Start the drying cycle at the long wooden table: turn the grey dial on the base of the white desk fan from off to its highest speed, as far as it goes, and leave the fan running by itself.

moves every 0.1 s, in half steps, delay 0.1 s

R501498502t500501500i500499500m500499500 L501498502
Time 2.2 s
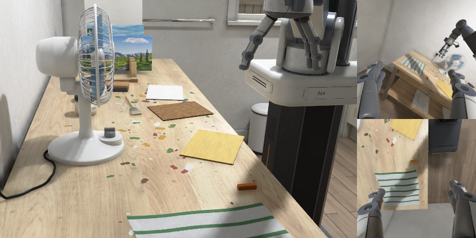C521 R555537436500600500598500520126t500425646i512574647m488574647e564486457 L677532431410517459456459580126t500575645i512426647m488426647e721524479

R501498502500520500500t500509500i500491500m500491500
R501498502500552500500t500512500i500488500m500488500
R501498502500584500500t500511500i500489500m500489500
R501498502498606501500t500508499i500490499m500490499
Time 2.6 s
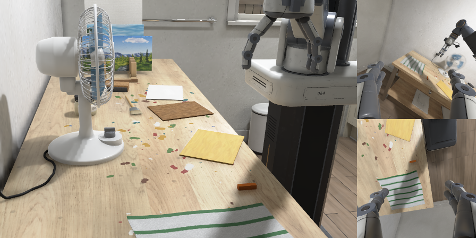C521 R555537436500600500600500498112t500435646i512564647m488564647e564486457 L677532431410517459456459580126t500575645i512426647m488426647e721524479

R501498502497616499500t500507500i500489500m500489500
R501498502499618498500t500506500i500489500m500489500
R499498503499618498500t500506500i500488500m500488500
R500498500500620500500t500507500i500489500m500489500
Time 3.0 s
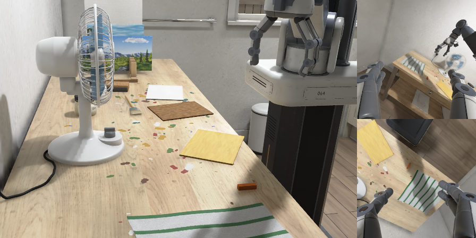C521 R555537436500600500569500428091t500443646i512551647m488551647e564486457 L677532431410517459456459580126t500575645i512426647m488426647e721524479

R501496502500616500500t500508500i500489500m500489500
R501496502499610498500t500508500i500489500m500489500
R487508510499588496500t500509500i500495500m500495500
R468524521498556494500t500509500i500495500m500495500
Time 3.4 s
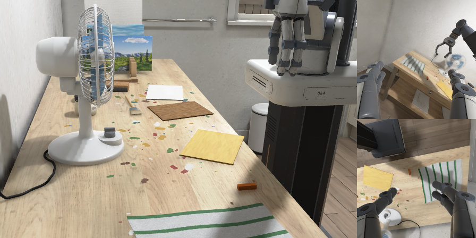C521 R555537436500600500498500400070t500452646i512539647m488539647e564486457 L677532431410517459456459580126t500575645i512426647m488426647e721524479

R446544536499536492500t500509500i500498500m500498500
R431556549498532490500t500499500i500497500m500497500
R425564555497534488500t500506499i500493499m500493499
R425566562495536487500t500504500i500499500m500499500
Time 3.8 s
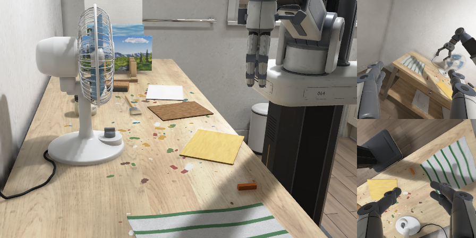C521 R544546443506600498471500404060t500459646i512536647m488536647e555492463 L677532431410517459456459580126t500575645i512426647m488426647e721524479

R429566565495538487500t500507499i500496499m500496499
R432564568493538488500t500502500i500503500m500503500
R436562568493538488500
R440558567491538488500
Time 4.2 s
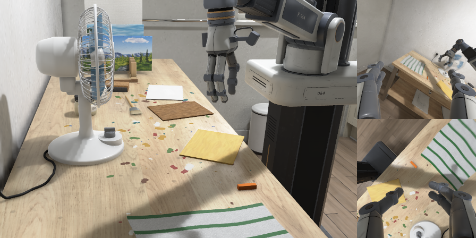C521 R530560455514599491447500415052t500464645i512533646m488533646e540504476 L677532431410517459456459580126t500575645i512426647m488426647e721524479

R447556566489538489500
R450554565489538489500
R453552566487538490500
R454548563487538490500
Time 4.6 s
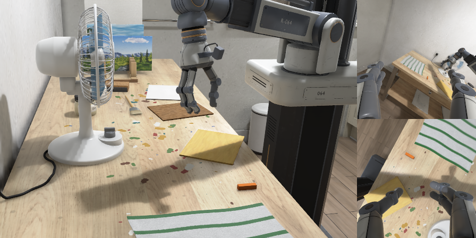C521 R519572468519596480427501432054t500464645i512535646m488535646e529515492 L677532431410517459456459580126t500575645i512426647m488426647e721524479

R458546562486538491500
R459544559486538492500
R458540557485538495500
R459538555483538496500
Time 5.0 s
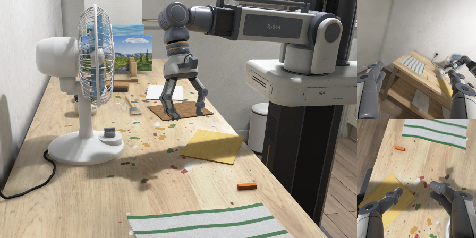C521 R510581479518592466411500454054t500464645i512535646m488535646e523525508 L677532431410517459456459580126t500575645i512426647m488426647e721524479

R459536555481538497500
R458534553481538497500
R457530549482538498500
R454526548482536503500
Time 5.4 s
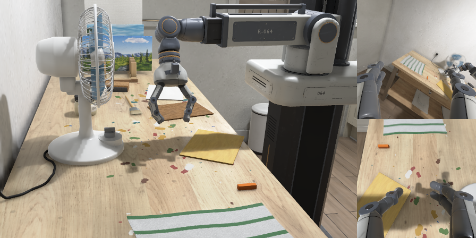C521 R502589490510586450402499479054t500464645i512535646m488535646e520533524 L677532431410517459456459580126t500575645i512426647m488426647e721524479

R452524547481536505500
R447522546481536505500
R442520544481536507500
R438516544481536512500
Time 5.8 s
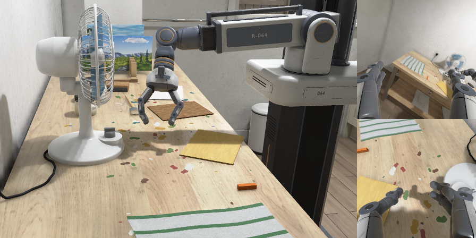C521 R491594498494579439400495504054t500464645i512535646m488535646e520541536 L677532431410517459456459580126t500575645i512426647m488426647e721524479

R435512543482536514500
R430510540482534515500
R428506537485532517500
R431504532488528518500
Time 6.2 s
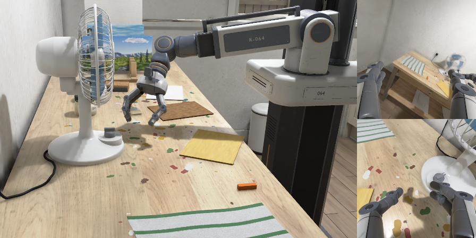C521 R477596506472569434405488528054t500464645i512535646m488535646e519548546 L677532431410517459456459580126t500575645i512426647m488426647e721524479

R445500524491522516500
R461500515494514513500
R480498508498508507500
hold
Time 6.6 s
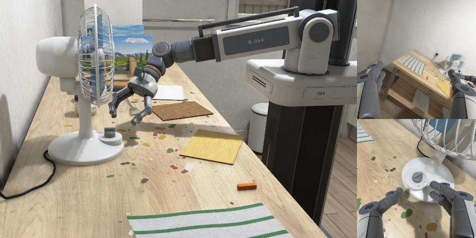C521 R466597511457562434411482542054t500464645i512535646m488535646e517552549 L677532431410517459456459580126t500575645i512426647m488426647e721524479

R498496501501502502500
hold
hold
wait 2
R502496499
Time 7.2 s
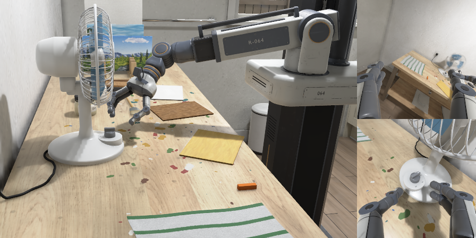C521 R465597511455562435412481543054t500464645i512535646m488535646e517552549 L677532431410517459456459580126t500575645i512426647m488426647e721524479

hold
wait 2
R494502490498492501500t500504500i500496500m500496500
R483506479496482501500t500506500
R475512469494472502500t500503500i500497500m500497500
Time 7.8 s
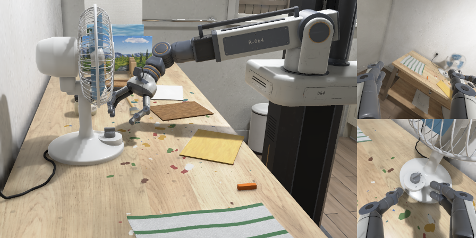C521 R465597510456561434411481541053t500464645i512535646m488535646e516553549 L677532431410517459456459580126t500575645i512426647m488426647e721524479

R475516465493466503500t500506499i500495500m500495500
R477516464493464503500t500499500i500499500m500499500
R483516468493464503500t500499500
R488514475493466503500
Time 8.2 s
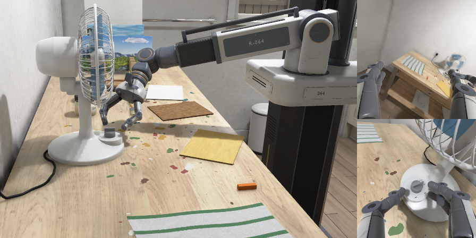C521 R460600503470558424405480522043t500470645i512530646m488530646e503557549 L677532431410517459456459580126t500575645i512426647m488426647e721524479

R493512481493468503500
R496508489494476500500
R498504494496484500500
hold
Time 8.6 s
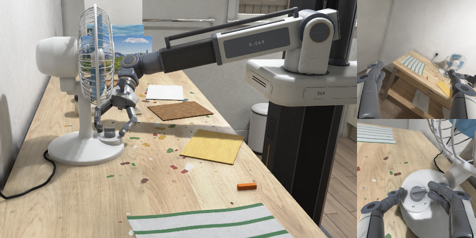C521 R459603498487554417402480502046t500468645i512531646m488531646e491562549 L676532431410517459456459580126t500575645i512426647m488426647e721524479

hold
hold
Rt500508500i500492500m500492500
Rt500512500i500488500m500488500
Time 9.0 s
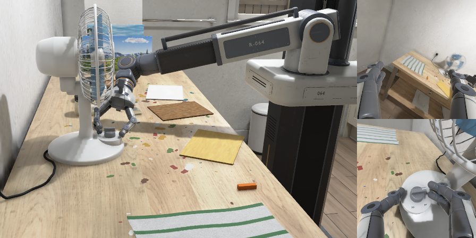C521 R459603498489553416402480500046t500468645i512531646m488531646e489563549 L677532431410517459456459580126t500575645i512426647m488426647e721524479

Rt500512500i500488500m500488500
Rt500508500
Rt500500499i500499499m500500499
Rt500503498i500496498m500497498
Rt500508496i500492497m500493497
hold
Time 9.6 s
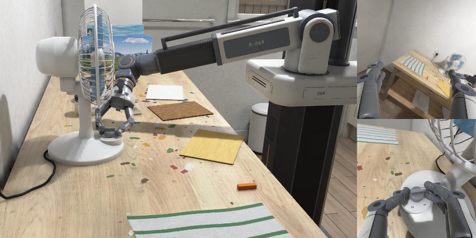C521 R459603498489553416402480500027t500479645i512523647m488522646e489563549 L676532431410517459456459580126t500575645i512426647m488426647e721524479

R503498501500504500500t500510497i500489497m500490497
R503498503498514501500
R505498502494526502500
R507500502493534503500
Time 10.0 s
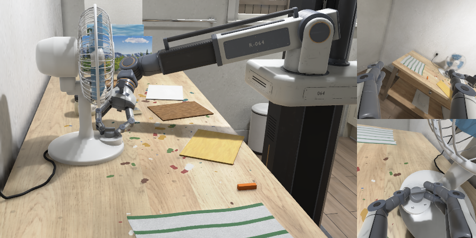C521 R459603498484552416402479505025t500480644i512522646m488521646e491563549 L676532431410517459456459580126t500575645i512426647m488426647e721524479

R507500502492540501500
R507498502494542502500
R507498502494542502500
R507500502494542502500
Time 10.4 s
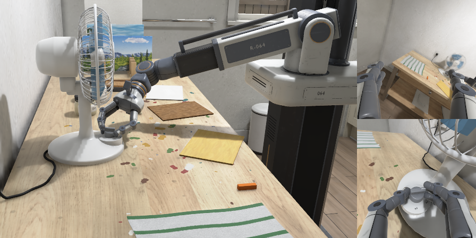C521 R459603498462548421408478532024t500480644i512522646m488521646e504565547 L676532431410517459456459580126t500575645i512426647m488426647e721524479

R507498502494542502500
R509498501495542504500
R508498499497542503500
R506498500497544503500
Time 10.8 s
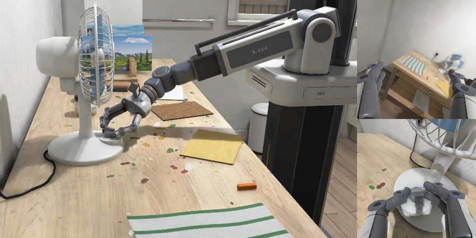C521 R459603498440544433421478557024t500480645i512522646m488521646e517566541 L676532431410517459456459580126t500575645i512426647m488426647e721524479

R506498500496544501500
R506498500498542501500
R506498498498542501500
R506498498499542503500
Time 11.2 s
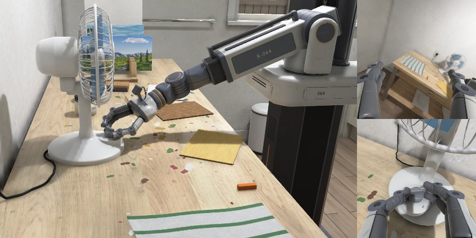C521 R459603498423543453440478577024t500480645i512522646m488521646e527566532 L677532431410517459456459580126t500575645i512426647m488426647e721524479

R506498498498544501500
R506498498500542500500
R506498498500542500500
R506498498500542500500
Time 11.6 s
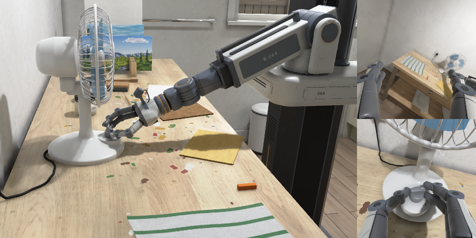C521 R459603497412542476465478591024t500480645i512522646m488521646e533566521 L677532431410517459456459580126t500575645i512426647m488426647e721523479

R506498498498544501500
R505498496498544501500
R505498496500544500500
R505498496499542498500
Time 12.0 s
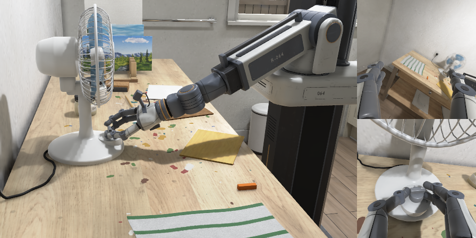C521 R459603497409542503493478597024t500479645i512521646m488521646e535567508 L676532431410517459456459580126t500575645i512426647m488426647e721524479

R503498497499542498500
R503498497498542501500
R503498497500544500500t500511496m500493498
R503498497500544500500
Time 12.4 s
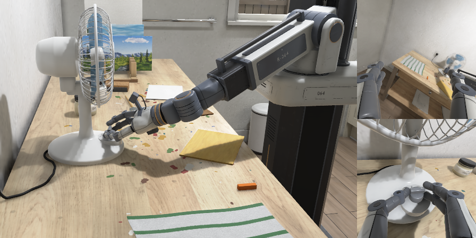C521 R459603497414542528520478595024t500479645i512521646m488520646e531567495 L677532431410517459456459580126t500575645i512426647m488426647e721524479

R503498497500542500500
R503498497498542501500
R501498497498542501500
R501498497499540498500
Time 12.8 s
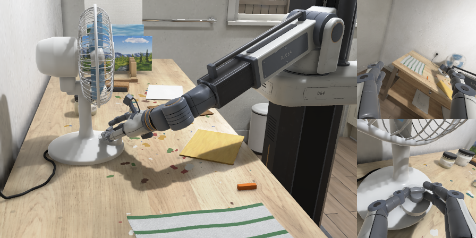C521 R458603497425542551546478586024t500479645i512521646m488520646e524568482 L676532431410517459456459580126t500575645i512426647m488426647e721524479

R504498499499534498500
R504498499500526500500
R504498500498516501500
hold
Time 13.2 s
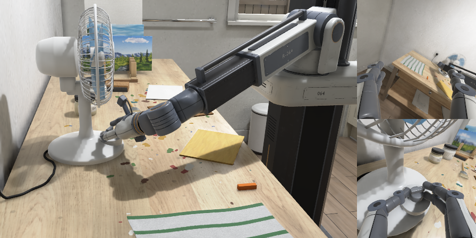C521 R458603496437542565563478575024t500479645i512520646m488520646e516569472 L676532431410517459456459580126t500575645i512426647m488426647e721524479

hold
R503498503500502500500
hold
hold
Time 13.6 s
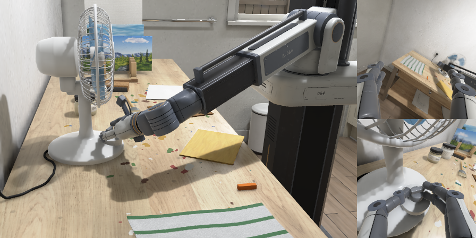C521 R458603496438542566564478574024t500479645i512520646m488520646e515568472 L676532431410517459456459580126t500575645i512426647m488426647e721524479

hold
hold
hold
hold
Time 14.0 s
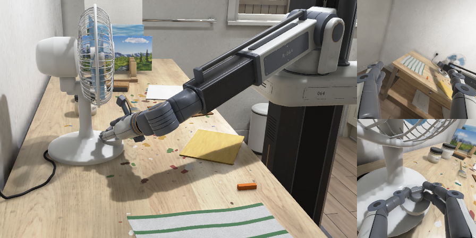C521 R458603496438542566564478574024t500479645i512520646m488520646e515568471 L676532431410517459456459580126t500575645i512426647m488426647e721524479

Rt500509497i500494498m500494499
R503496503t500503499i500498500m500498500
R505494502t500499500i500501500m500501500
R506492500t500498500i500502500m500502500
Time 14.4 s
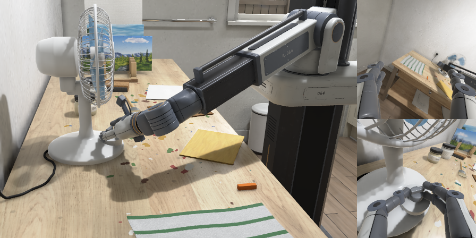C521 R458603496438542566564478574025t500478645i512521646m488520646e515568471 L676532431410517459456459580126t500575645i512426647m488426647e721524479

R513490495497500499500t500498500i500504500m500504500
R523484487496496495500t500497500i500505500m500505500
R539474480493494492500t500489500i500511500m500512500
R554464474490492491500t500481500i500518500m500519500
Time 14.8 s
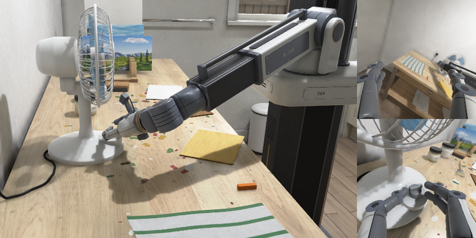C521 R462601495438545564562478575033t500475645i512525646m488524646e517566471 L677532431410517459456459580126t500575645i512426647m488426647e721524479

R573454473489490489500t500475500i500525500m500525500
R587442474489488489500t500477500i500524500m500524500
R594436478489490489500
R594436482489492489500
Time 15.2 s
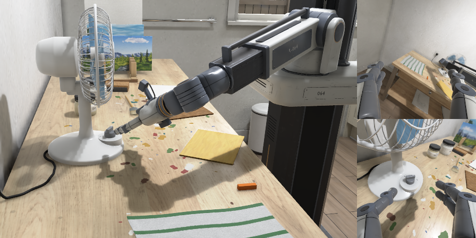C521 R476591489437554556555479581085t500448646i512550647m488550647e530555472 L677532431410517459456459580126t500575645i512426647m488426647e721524479

R585440488492492490500t500497500
R577444493494494491500
R557456497496496495500
R538472498497498497500
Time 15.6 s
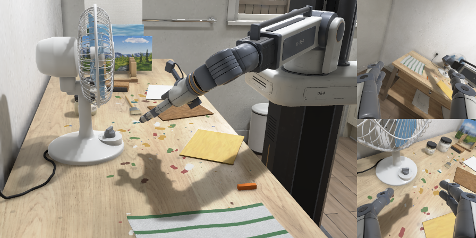C521 R493580486438560550549481585094t500444646i512555647m488555647e546541475 L677532431410517459456459580126t500575645i512426647m488426647e721524479

R518486502
hold
hold
R500498500
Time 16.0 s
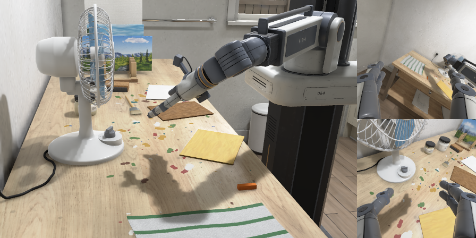C521 R497578486438561549549481585094t500444646i512555647m488555647e550538476 L677532431410517459456459580126t500575645i512426647m488426647e721524479

hold
hold
hold
hold
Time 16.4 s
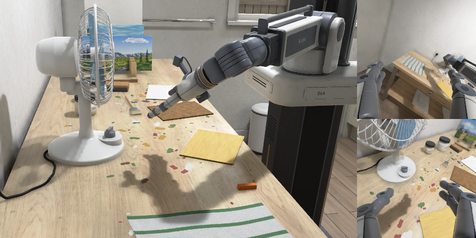C521 R497578486438561549549481585094t500444646i512555647m488555647e550538476 L677532431410517459456459580126t500575645i512426647m488426647e721524479

hold
hold
hold
hold
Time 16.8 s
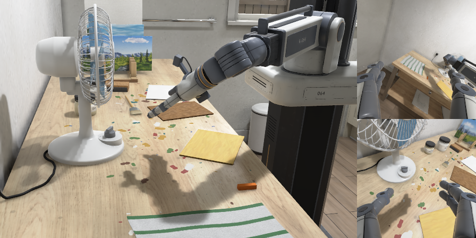C521 R497578486438561549549481585094t500444646i512555647m488555647e550538476 L677532431410517459456459580126t500575645i512426647m488426647e721524479

hold
hold
hold
hold
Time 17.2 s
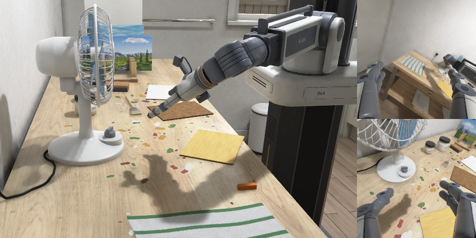C521 R497578486438561549549481585094t500444646i512555647m488555647e550538476 L677532431410517459456459580126t500575645i512426647m488426647e721524479

hold
hold
hold
hold
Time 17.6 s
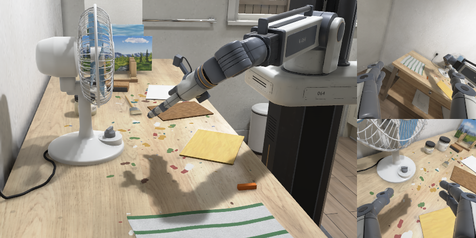C521 R497578486438561549549481585094t500444646i512555647m488555647e550538476 L677532431410517459456459580126t500575645i512426647m488426647e721524479

hold
hold
hold
hold
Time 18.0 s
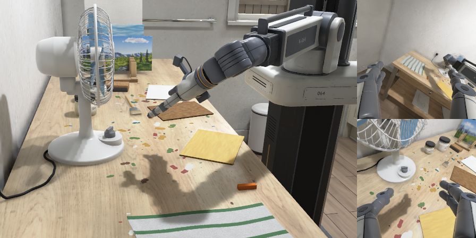C521 R497578486438561549549481585094t500444646i512555647m488555647e550538476 L677532431410517459456459580126t500575645i512426647m488426647e721524479

hold
hold
hold
hold
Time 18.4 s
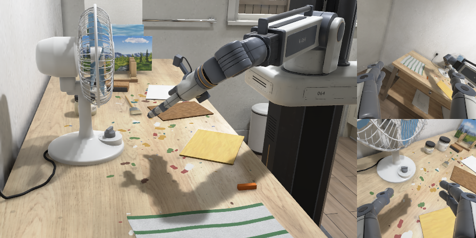C521 R497578486438561549549481585094t500444646i512555647m488555647e550538476 L677532431410517459456459580126t500575645i512426647m488426647e721524479

hold
hold
hold
hold
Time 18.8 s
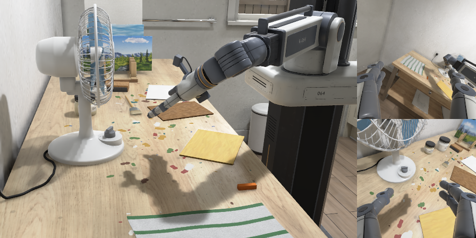C521 R497578486438561549549481585094t500444646i512555647m488555647e550538476 L677532431410517459456459580126t500575645i512426647m488426647e721524479

hold
hold
hold
hold
